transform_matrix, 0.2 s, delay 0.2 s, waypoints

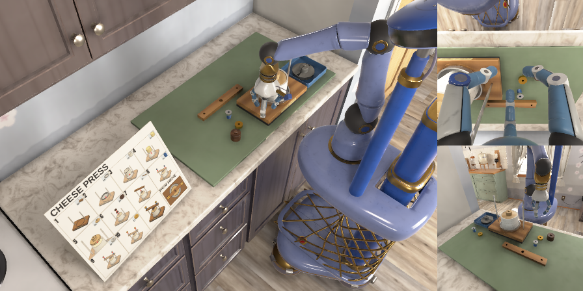R 355 167 144, -1 0 -100, 51 86 -1, 52, tips 0 -34 146, 29 17 146, -29 17 147. Base. Camera -229 1039 1231, 43 -45 -78, -74 -68 -1
matrix: -0.863 0.506 -0.006 0.355 0.506 0.863 -0.005 0.167 0.003 -0.007 -1.000 0.144; gripper: 0.052; thumb: 0.000 -0.034 0.146; index: 0.029 0.017 0.146; middle: -0.029 0.017 0.147
base: 0.000 0.000 0.000

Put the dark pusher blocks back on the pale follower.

matrix: -0.860 0.511 0.003 0.394 0.511 0.860 0.005 0.243 0.000 0.006 -1.000 0.106; gripper: 0.051; thumb: 0.000 -0.033 0.146
base: 0.000 0.000 -0.001
